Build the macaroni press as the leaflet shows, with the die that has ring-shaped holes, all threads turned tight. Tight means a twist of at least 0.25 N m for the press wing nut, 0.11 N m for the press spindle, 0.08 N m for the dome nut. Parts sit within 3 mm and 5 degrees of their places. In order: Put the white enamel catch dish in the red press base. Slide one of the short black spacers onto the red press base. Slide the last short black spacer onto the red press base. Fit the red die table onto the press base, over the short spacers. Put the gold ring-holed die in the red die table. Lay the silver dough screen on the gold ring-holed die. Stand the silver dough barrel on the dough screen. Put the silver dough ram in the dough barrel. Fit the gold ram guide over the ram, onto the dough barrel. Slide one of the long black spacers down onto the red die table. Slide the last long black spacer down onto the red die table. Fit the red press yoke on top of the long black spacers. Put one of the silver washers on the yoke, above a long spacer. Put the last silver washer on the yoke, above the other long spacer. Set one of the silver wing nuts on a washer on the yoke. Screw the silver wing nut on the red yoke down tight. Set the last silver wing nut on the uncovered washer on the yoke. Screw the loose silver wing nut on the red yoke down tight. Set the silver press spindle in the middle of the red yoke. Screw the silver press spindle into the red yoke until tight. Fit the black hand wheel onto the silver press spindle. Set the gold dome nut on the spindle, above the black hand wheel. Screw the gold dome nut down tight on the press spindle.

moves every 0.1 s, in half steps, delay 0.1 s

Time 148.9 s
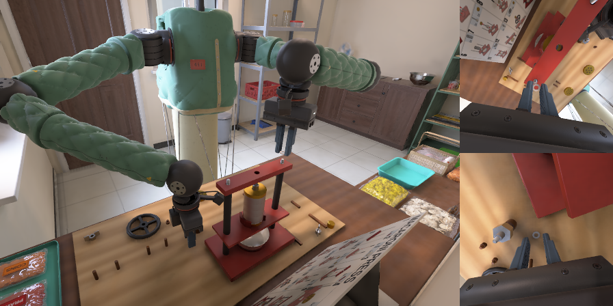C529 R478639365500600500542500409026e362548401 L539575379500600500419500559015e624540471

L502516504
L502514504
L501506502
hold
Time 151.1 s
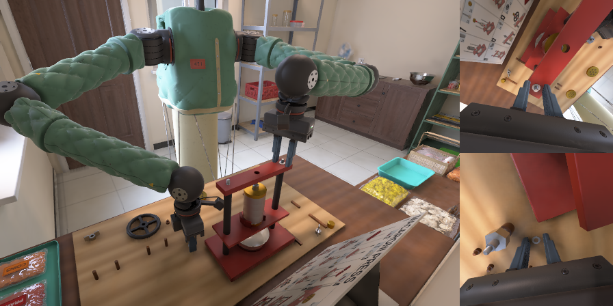C529 R479643365500600500543500410023e363551401 L539581379500600500419500559025e624542472

hold
R502502504500500500497
hold
R502502504500500500497
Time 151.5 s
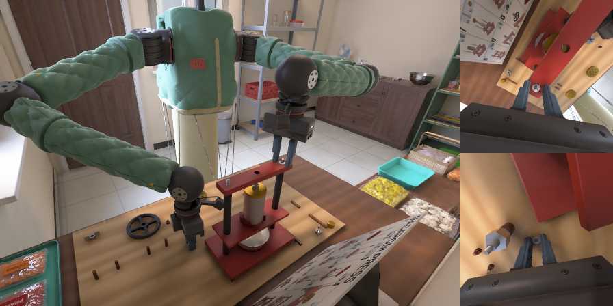C529 R479643365500600500543500410017e363551401 L539581379500600500419500559025e624542472

hold
hold
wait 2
R500478504500500500497 L502478504
R502450504 L506456504500500500503
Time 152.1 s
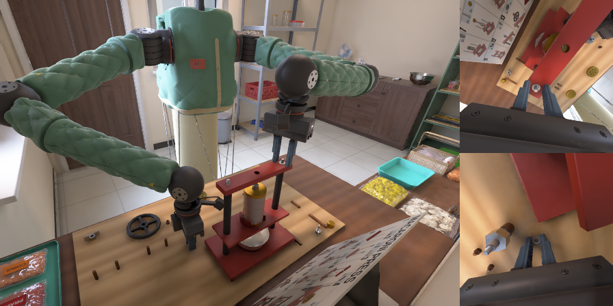C529 R479642365500600500543500410015e363550401 L539580379500600500419500559026e624541472

R504418500500504500500 L530446503500496500503
R507400501500506500500 L560456504500492500504
R512392501500508500500e506458490 L588474502500490500500
R513390498500508500500 L600492500500488500500
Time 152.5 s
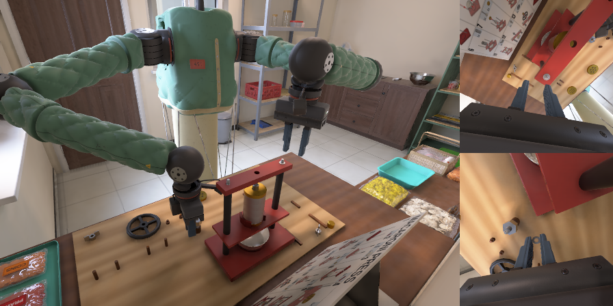C529 R480623365500600500539500408015e361542401 L550571379500600500416500555030e629537476

R513390498500508500500 L598514501500488500500e531502536
R510390497500508500500 L589532499500488500503e524512531
R510390497501508502500 L560554500500490500500e512530521
R512388497500508500500 L534572501500494500500e504540513
